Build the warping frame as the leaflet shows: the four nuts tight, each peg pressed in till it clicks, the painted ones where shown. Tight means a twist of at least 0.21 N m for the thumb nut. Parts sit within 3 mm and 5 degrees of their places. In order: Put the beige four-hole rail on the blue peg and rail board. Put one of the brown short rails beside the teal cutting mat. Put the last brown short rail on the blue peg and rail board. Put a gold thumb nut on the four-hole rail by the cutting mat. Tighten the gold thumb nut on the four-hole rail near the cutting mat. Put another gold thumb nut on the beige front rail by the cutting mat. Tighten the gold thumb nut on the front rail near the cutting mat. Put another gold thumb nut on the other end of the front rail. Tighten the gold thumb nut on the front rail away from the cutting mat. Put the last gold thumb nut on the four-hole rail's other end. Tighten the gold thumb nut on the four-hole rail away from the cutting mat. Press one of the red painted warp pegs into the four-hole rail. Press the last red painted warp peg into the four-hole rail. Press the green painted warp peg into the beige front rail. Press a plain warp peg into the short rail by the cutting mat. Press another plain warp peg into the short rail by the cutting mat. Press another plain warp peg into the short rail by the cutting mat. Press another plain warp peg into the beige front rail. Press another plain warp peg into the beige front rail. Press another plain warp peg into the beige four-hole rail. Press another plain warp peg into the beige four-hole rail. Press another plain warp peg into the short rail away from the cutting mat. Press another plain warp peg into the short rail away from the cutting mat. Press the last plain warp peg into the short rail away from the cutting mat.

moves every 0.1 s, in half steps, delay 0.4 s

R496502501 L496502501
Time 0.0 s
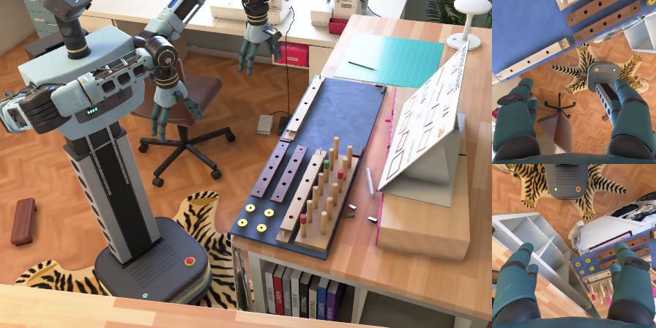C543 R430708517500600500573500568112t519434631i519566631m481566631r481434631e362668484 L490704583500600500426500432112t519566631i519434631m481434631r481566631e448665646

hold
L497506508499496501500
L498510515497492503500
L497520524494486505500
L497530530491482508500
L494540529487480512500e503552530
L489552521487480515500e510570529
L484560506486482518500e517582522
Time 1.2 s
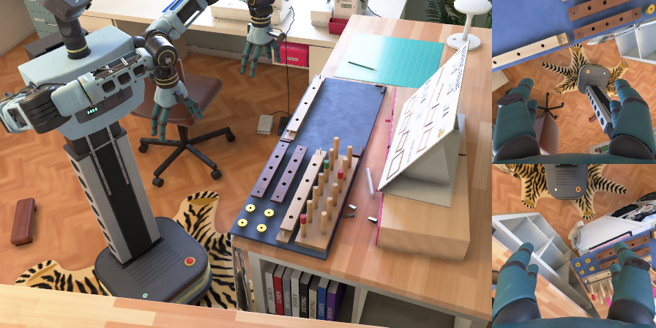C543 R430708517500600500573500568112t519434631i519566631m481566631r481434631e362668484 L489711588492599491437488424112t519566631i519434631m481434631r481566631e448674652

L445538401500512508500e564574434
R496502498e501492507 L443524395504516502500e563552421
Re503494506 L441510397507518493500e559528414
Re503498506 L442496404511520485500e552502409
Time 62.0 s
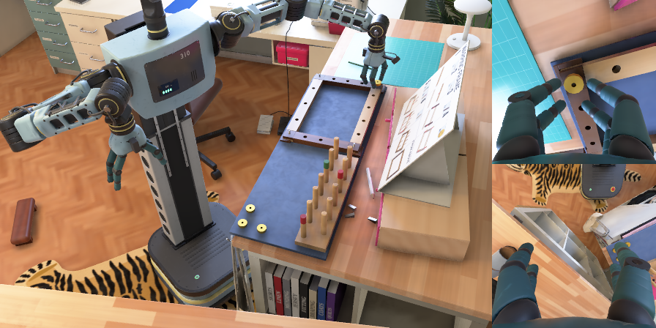C543 R409708473500600500578500562112t519434631i519566631m481566631r481434631e340684488 L592770641501600501437501422036t519526631i519474631m481480630r481520630e520699660

L511500479500338500500r500501500
L515500484500338500500
L519502488500340500500e514508477
L520502492500340500500e515506475
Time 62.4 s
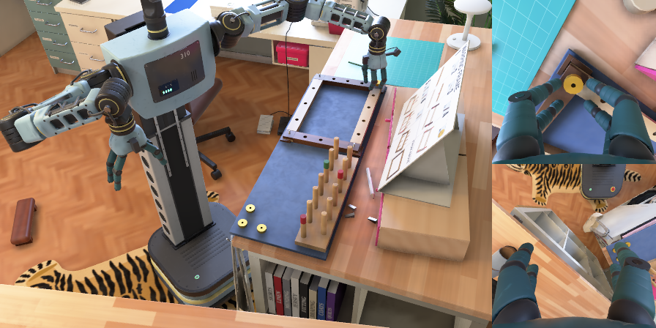C543 R410708473500600500578500562112t519434631i519566631m481566631r481434631e340684488 L591770637500600501532501405034t519525631i519475631m481476631r481524631e520699659

L523500498500340500500e514502474
L522500504501340499500e514500477
L521500508501340499500
L518500514500340500500
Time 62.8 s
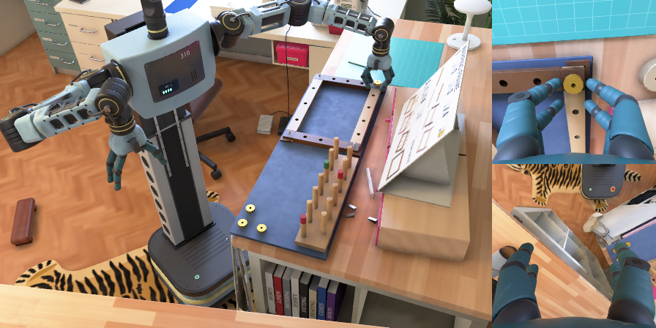C543 R410708473500600500578500562112t519434631i519566631m481566631r481434631e340684488 L594770634499600500594501466034t519525631i519475631m481476631r481524631e522702656

L513500518500340500500
L510500523500340500500
L504502526500340500500
L499502525500340500500
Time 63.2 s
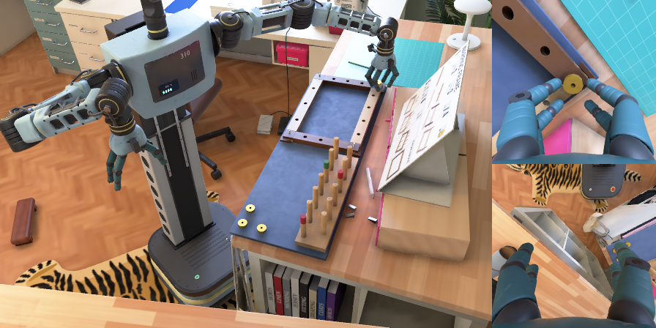C543 R410708473500600500578500562112t519434631i519566631m481566631r481434631e340684488 L598770635499600500586501552034t519525631i519475631m481476631r481524631e525703651

L495500524500340500500
L489500524500340500500t500496500i500505500m500505500r500496500
L483500520500338500500
L481500518500346500500t500496500m500505500r500496500
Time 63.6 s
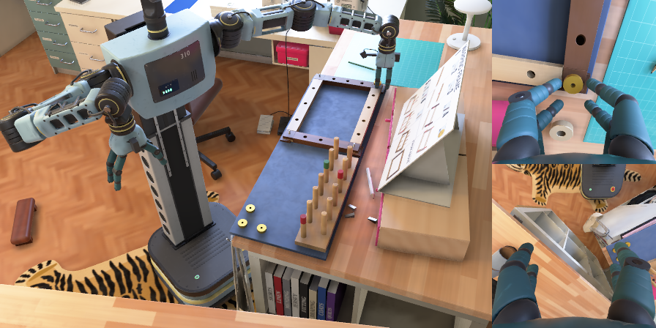C543 R410708473500600500578500562112t519434631i519566631m481566631r481434631e340684488 L600770638500600499514501599034t519525631i519475631m481476631r481524631e525703649

L484500512500388500500t500496500i500499500m500504500r500496500
Lt500499500i500503499m500502499r500498499
Lt500495498i500511497m500509497r500492497
Lt500491497i500518494m500515494r500485495
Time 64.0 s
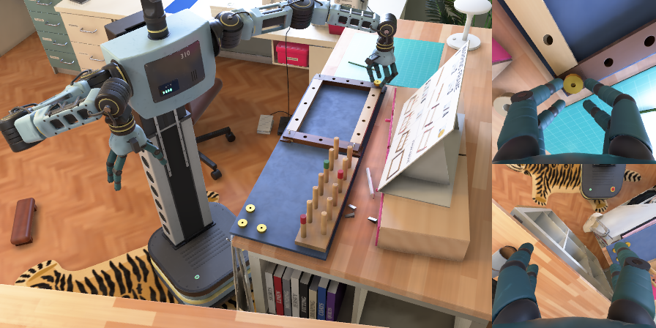C543 R410708473500600500578500562112t519434631i519566631m481566631r481434631e340684488 L599770642500600500431500573027t519522631i519478631m481480631r481522631e524703652

Lt500489496i500519493m500516493r500484494
L497500500t500488496i500520493m500513495r500487495
L497500500500508500500t500485495i500523491m500510496r500490496
L504500496500548500500t500484494i500525490m500511495r500489495
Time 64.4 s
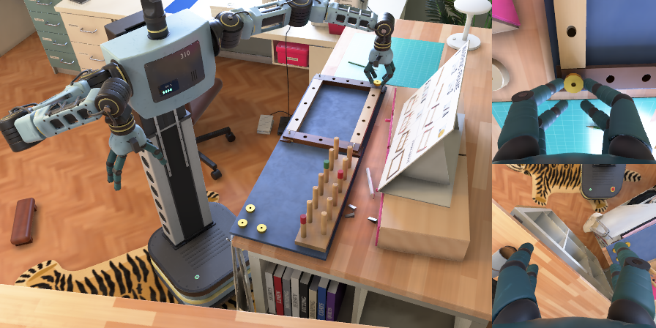C543 R410708473500600500578500562112t519434631i519566631m481566631r481434631e340684488 L597770643500600500410500543024t519519630i519479631m481483630r481518630e523702655

L510500491500596500500i500525489
L513500485500634500500t500486495i500524490m500509495r500490495
L512502481500652500500t499487495i500522491m500507496r500492496
L507500478500658500500t499488496i500521492m500506497r500493497
